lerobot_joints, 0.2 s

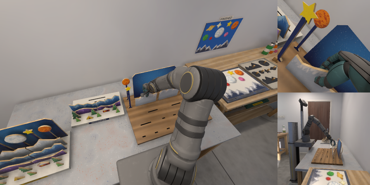R joints 43 28 31 117 -37 3 17, 512 -77 125, 0 0 -100, 100 1 0, 17, tips 13 24 105, 17 54 105, 4 54 105. Torso joints 591. Base. Head -18 49. Camera 14 134 761, 62 -20 -75, -31 -95 0
{"j1.pos": 42.7, "j2.pos": 28.0, "j3.pos": 30.8, "j4.pos": 117.4, "j5.pos": -37.2, "j6.pos": 3.0, "j7.pos": 16.7, "grip.pos": 21, "thumb_x.pos": 13.0, "thumb_y.pos": 24.3, "thumb_z.pos": 104.7, "index_x.pos": 17.4, "index_y.pos": 54.1, "index_z.pos": 105.4, "middle_x.pos": 3.7, "middle_y.pos": 54.1, "middle_z.pos": 105.4, "t1.pos": 591.2, "forward.pos": 0.0, "left.pos": 0.0, "turn_left.pos": 0.0, "pan.pos": -18.0, "tilt.pos": 49.0}

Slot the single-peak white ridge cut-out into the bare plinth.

{"j1.pos": 42.1, "j2.pos": 28.1, "j3.pos": 30.1, "j4.pos": 117.4, "j5.pos": -37.5, "j6.pos": 2.8, "j7.pos": 16.6, "grip.pos": 21, "thumb_x.pos": 13.0, "thumb_y.pos": 24.5, "thumb_z.pos": 104.7, "index_x.pos": 17.4, "index_y.pos": 54.0, "index_z.pos": 105.4, "middle_x.pos": 3.7, "middle_y.pos": 55.0, "middle_z.pos": 105.3, "t1.pos": 591.3, "forward.pos": 0.0, "left.pos": 0.0, "turn_left.pos": 0.0, "pan.pos": -18.0, "tilt.pos": 48.9}
